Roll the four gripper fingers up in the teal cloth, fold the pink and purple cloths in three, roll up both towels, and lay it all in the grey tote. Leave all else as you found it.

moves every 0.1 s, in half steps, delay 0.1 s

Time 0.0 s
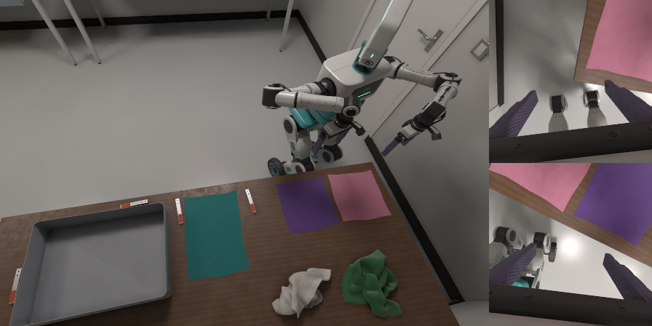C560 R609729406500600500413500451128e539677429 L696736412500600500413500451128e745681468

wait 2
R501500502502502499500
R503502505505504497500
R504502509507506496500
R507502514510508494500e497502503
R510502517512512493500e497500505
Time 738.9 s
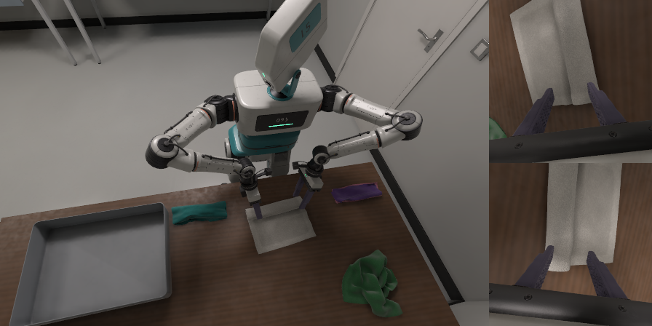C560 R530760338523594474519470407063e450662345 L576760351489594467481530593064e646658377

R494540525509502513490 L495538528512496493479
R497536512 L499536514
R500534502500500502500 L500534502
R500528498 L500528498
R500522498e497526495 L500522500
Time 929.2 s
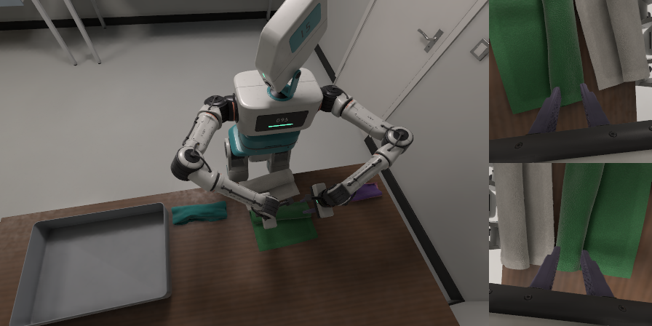C560 R537757333509598518520516403039e464661340 L582757343485598513480484597041e651670378

R494508523468500496505 L495510521471500493503
R494512525468500496500e491476510 L496510524469500492500
R496512526470500497500e495494503 L496510524471500493500
R498506516482500498500 L497506514483500496500
L499502504494500499500
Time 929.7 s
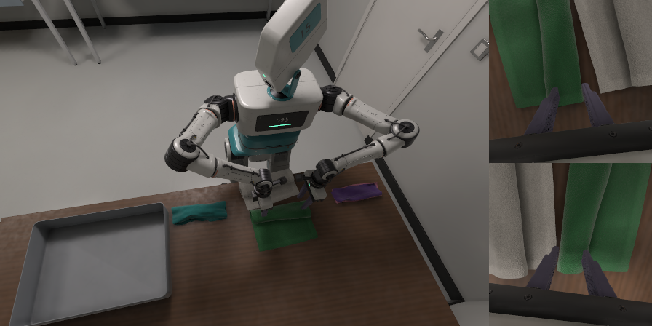C560 R536760340513599489520487403044e463656342 L581760349492599486480512597044e653667381

L500502500
hold
R502502500500500500500 L500502500500500500503
R514506501496500499500 L498506500498500500500
R526512502490500498500 L496512501494500499507
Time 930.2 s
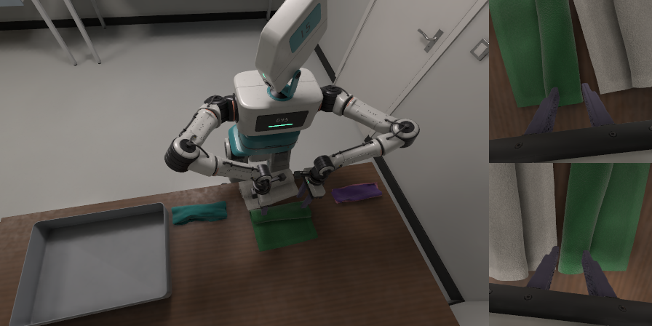C560 R536760340513598488520486403044e464656341 L581760349493598484480514597044e653667380

R528516503490500498500 L494516500494500499500
R524518504492500498500 L494518500494500499503
R516520500494500499500 L496520499
R510522501494500499500 L498522500496500499500
R504526499 L500526498
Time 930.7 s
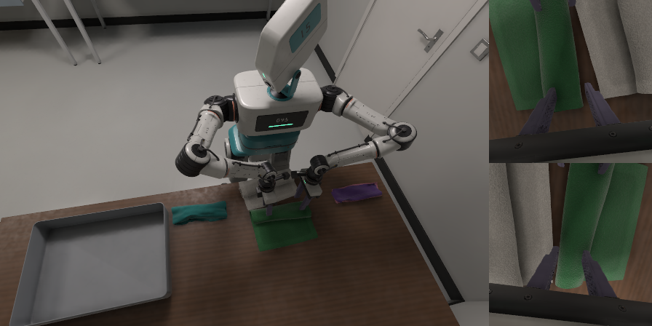C560 R543765340514597481520478404044e472659339 L580765349494598480480519596054e651670378

R502530499 L500530498e496512493
R500528498 L501528496
R500522498498500500500 L500522498500500500497
R500512500 L500512500
R498506500500500500494
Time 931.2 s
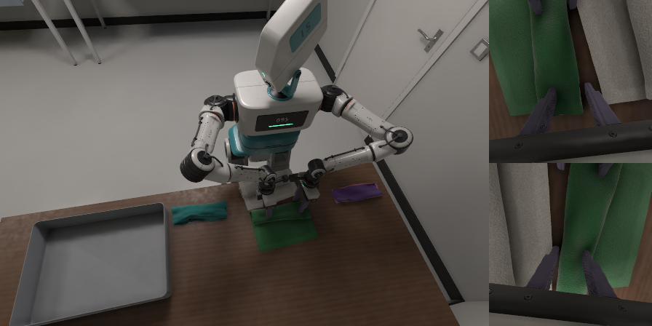C560 R543771340515597479520476405044e474663337 L580772349494597479480520596054e650673376

R498506500500500500500 L502502500498500500500
R498504500498500500488 L502502500496500499488
R498504500494500499500 L502502500494500499500
R498506501490500498489 L501502502494500499490
R497506503490500499500 L501502502492500498490
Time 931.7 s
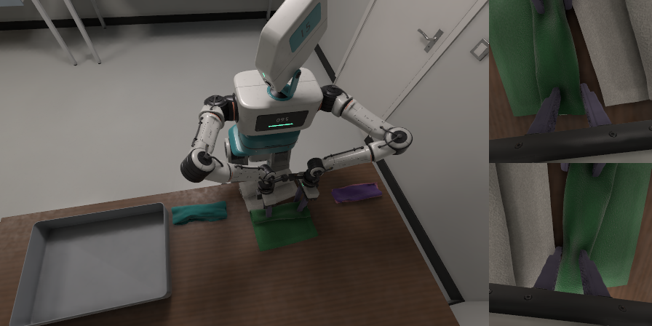C560 R543771340516595475520472406028e474664337 L580772348495596474481524595030e650674376

R497506503488500499490 L500502502488500497495
R498504501486500499490e515508498 L500502500486500497500
R498504501482500498494 L500502500484500496492
R498504500480502497500 L500500500483500496500
R498504500481502495491 L500500500481500495491
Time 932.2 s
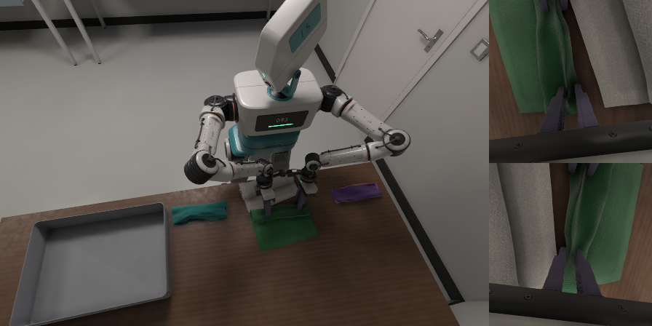C560 R543771340519590461519458411017e478667336 L580771349497592462482537591018e649677375

R498504500484500496500 L500502500483500496500
R497506497486500499494 L500500498486500499500
R497506497490500499494 L500500498490500499500e489502493
R499506498492500500494 L500500498492498498500
R499506498496502499494
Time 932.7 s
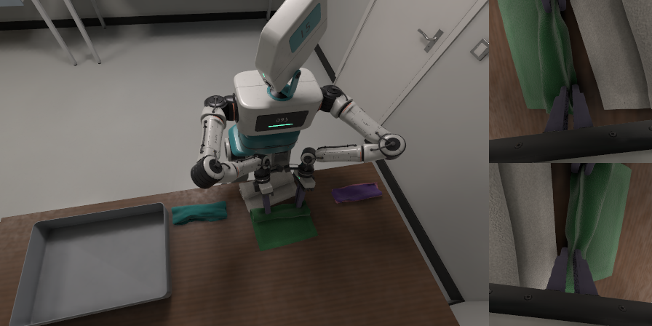C560 R543771340522583449517446418011e482671335 L580771349500586450482549585009e646679373

R499506498500502500495 L500502500500500500495
hold
hold
hold
hold
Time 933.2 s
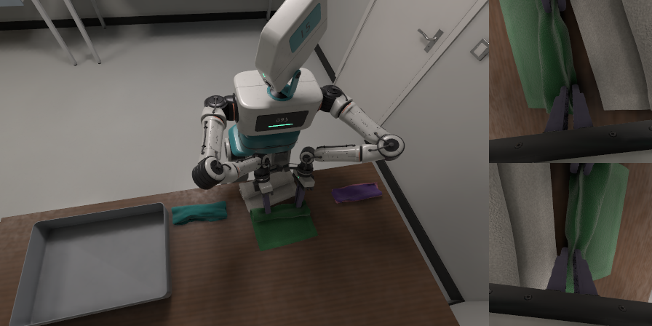C560 R543771340522583448516445418011e482672335 L580771349500586449482550585005e646679373

hold
hold
R496500499508500502500 L500496498508500502500
R496492499517498504500 L502488500517500504500
R496490501521498505500 L500484500521502505500
R497488503524500504500e475458510 L500484502521502505500
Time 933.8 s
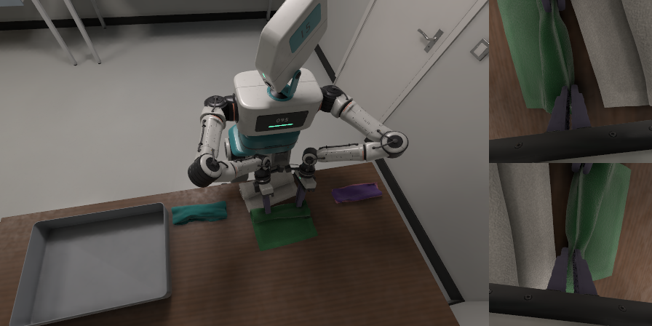C560 R543769340520588457518453414010e477667336 L580769349497591458482541589005e649675375

R497486503524500504500 L499486504521500505500
R499486504524500504500 L499488504523500506500
R500488502526500504500 L500488502525500506500
R498488501530500503500 L501488502527500509500
R500488502532500504500 L501488504529500509500
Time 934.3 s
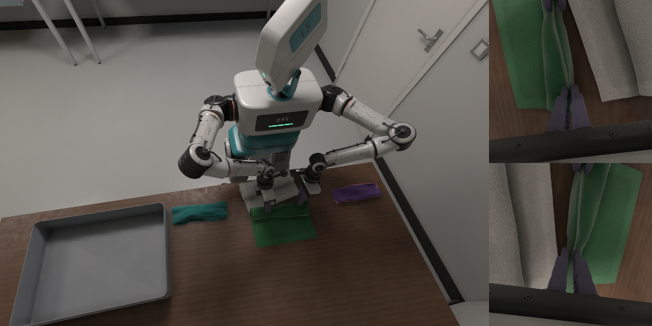C560 R543765341517596480520476405010e471658339 L580765350491597479480519596005e652669379

R500490502532500504500 L499488504529498507500
R500490502532500504500 L499490504529500507500
R497492503534500504500 L500492502531500508500
R499494504534500504500 L501494502531500508500
R500496502534500504500 L500494502531500510500
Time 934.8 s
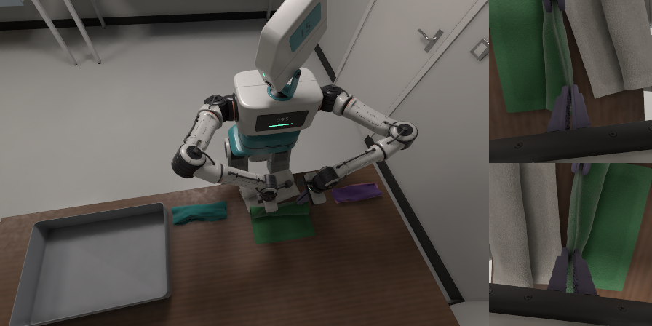C560 R543763342513599510520507402010e467662339 L580762350484598507480490597005e653670379

R500496500534500504500 L500496502531500510500
R500498500533498506500 L500498502531500508500
R500498500533500506500e521532491 L500498500531500508500
R500498500534500504500 L502496499531500508500
R499498498532500504500 L501496496529498507500e476524480
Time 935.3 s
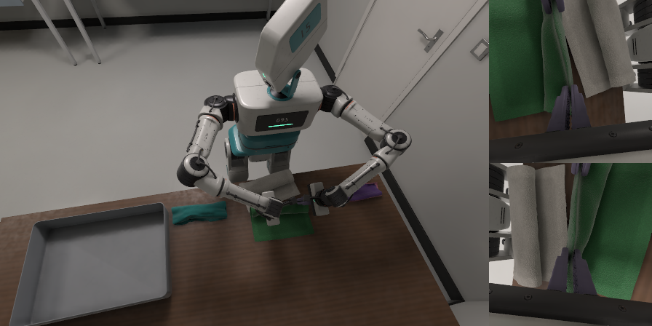C560 R543762341509591540519538410009e471672336 L579761350475591535482461590005e649678375

R499498496532502506500 L501496496529498507500
R502496492528502505500 L501496494527500507500
R502498490526502502500 L502496490525498508500
R503500488524502502500 L503498486521498507500
R504502484522502503500 L504502483519498505500
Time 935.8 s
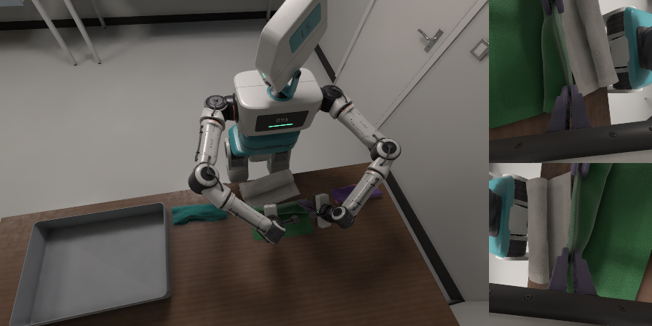C560 R543761339507577563516561423009e479682335 L580760348468577555484439578005e642685370

R503504480518502502500 L504506476519498505500
R504506476516502500500 L504508474517498506500
R504508474514502501500 L507508473511498505500
R506508477510502502500 L507508473508498502500
R503510478 L507510473
